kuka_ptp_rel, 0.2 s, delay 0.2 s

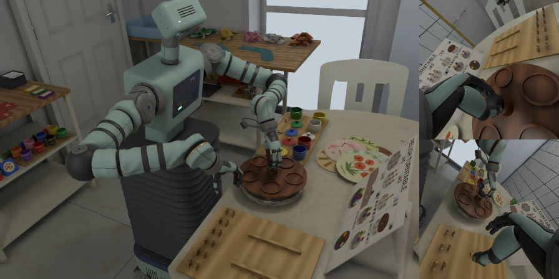R joints 26 90 -14 122 123 -66 -7, 420 -286 941, 0 0 -100, 51 86 0, 52, tips 13 7 105, 20 72 105, 5 72 105. L joints 68 36 -61 114 68 -88 72, 462 -16 864, 0 1 -100, -76 65 1, 24, tips 16 -21 104, 20 -57 105, 5 -57 105. Torso joints 203. Base. Camera 819 -1021 1637, -44 72 -53, 87 48 -7

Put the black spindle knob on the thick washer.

R: PTP_REL {A1 -0.02, A2 0.24, A3 0.23, A4 0.09, A5 0.23, A6 0.02, A7 0.03}
R: GRIP(51.8)
L: PTP_REL {A1 1.59, A2 -1.38, A3 1.46, A4 -8.29, A5 19.67, A6 -1.06, A7 -31.82}
L: GRIP(9.1)
SET_torso({t1 -1.1})
